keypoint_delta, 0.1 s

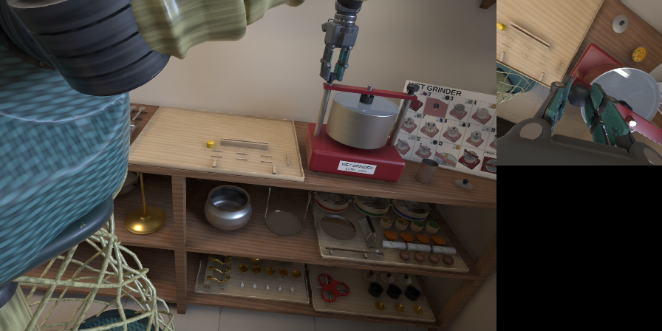R 296 264 1005, 0 100 0, 98 0 19, 33. Base. Camera 581, 5 54 84, 100 -10 0

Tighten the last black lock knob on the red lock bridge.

R499500499510501520490501476 B500500500
